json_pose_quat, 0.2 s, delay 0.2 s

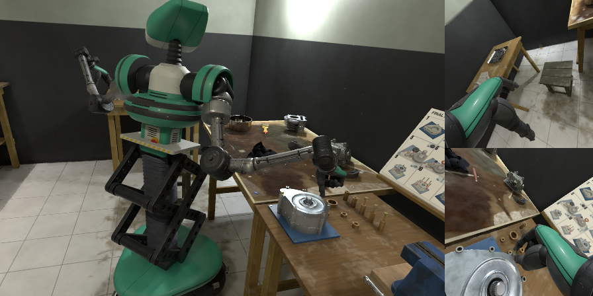R 34 -661 103, 6 -1 -100, 97 -24 6, 0, tips 9 39 124, 20 56 125, 7 44 74, -10 41 66, -22 40 60. L 241 677 226, 0 0 -100, -100 0 0, 96, tips 15 12 123, 21 -106 124, 4 -106 125, -13 -107 122, -28 -104 102. Base. Camera -838 -746 581, 81 44 -39, 50 -86 6
{"right": {"position": [0.034, -0.661, 0.103], "rotation": [0.024, 0.786, 0.618, 0.019], "gripper": 0.000, "thumb": [0.009, 0.039, 0.124], "index": [0.020, 0.056, 0.125], "middle": [0.007, 0.044, 0.074], "ring": [-0.010, 0.041, 0.066], "little": [-0.022, 0.040, 0.060]}, "left": {"position": [0.241, 0.677, 0.226], "rotation": [0.001, -0.708, 0.707, -0.002], "gripper": 0.096, "thumb": [0.015, 0.012, 0.123], "index": [0.021, -0.106, 0.124], "middle": [0.004, -0.106, 0.125], "ring": [-0.013, -0.107, 0.122], "little": [-0.028, -0.104, 0.102]}, "base": [0.000, 0.000, 0.000]}

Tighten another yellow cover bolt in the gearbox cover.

{"right": {"position": [0.033, -0.661, 0.103], "thumb": [0.016, 0.037, 0.124], "index": [0.016, 0.058, 0.125], "middle": [0.007, 0.044, 0.073]}}
